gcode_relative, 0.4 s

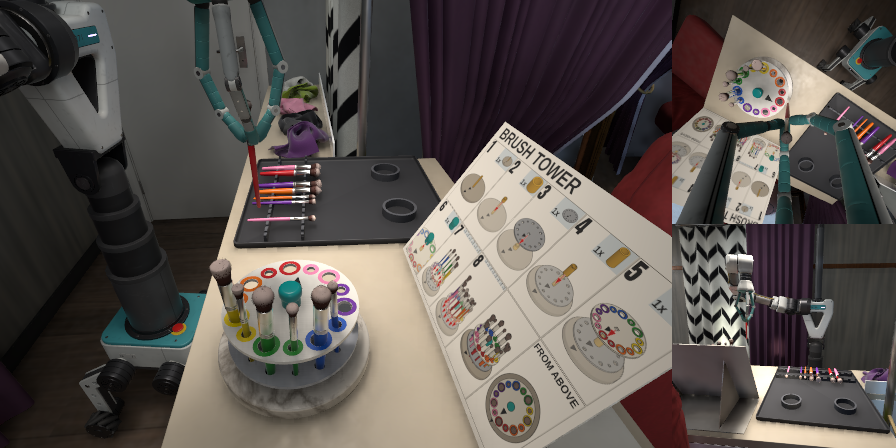R 506 -360 306, 8 -1 -100, -14 99 -2, 4, tips 0 -5 199, 13 8 199, -4 3 199. Base. Camera 637 -796 466, -5 83 -56, 100 6 0

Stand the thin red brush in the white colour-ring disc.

G91 G1 X5.6 Y-19.9 Z-55.0 A1.0 B-0.7 C0.0 S0.0
